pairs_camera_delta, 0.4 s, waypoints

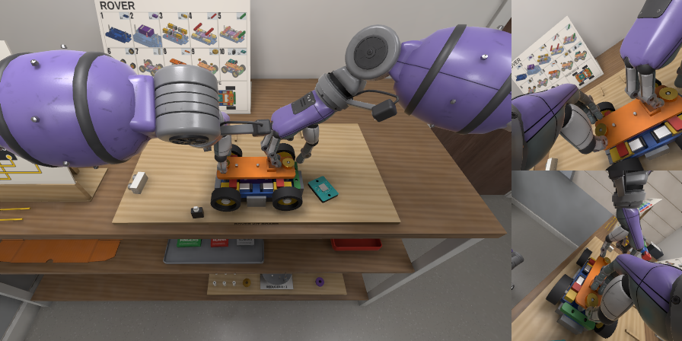R 66 -24 474, 0 64 77, -100 4 -3, 30, tips 15 24 124, 24 69 125, 6 69 125, -10 40 66. L -65 -23 473, 1 64 77, 8 76 -64, 30, tips 15 -24 124, 24 -69 125, 6 -70 126, -10 -40 66. Base. Head 0 50. Camera 1255, 0 -64 -77

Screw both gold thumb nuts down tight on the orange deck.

R: position x=-1 y=+2 z=+2 rotation rx=-0.3 ry=-12.5 rz=-15.0 grip=-11 thumb thumb_x=+0 thumb_y=+6 thumb_z=+0 index index_x=+0 index_y=-6 index_z=+0 middle middle_x=+0 middle_y=-7 middle_z=+0 ring ring_x=+0 ring_y=+0 ring_z=-1 | L: position x=+0 y=+2 z=+3 rotation rx=+0.2 ry=-12.9 rz=-14.5 grip=-12 thumb thumb_x=+0 thumb_y=-4 thumb_z=+0 index index_x=+0 index_y=+6 index_z=+0 middle middle_x=+0 middle_y=+8 middle_z=-1 ring ring_x=+0 ring_y=+0 ring_z=-1 | base forward=+0 left=+0 turn_left=+0.0
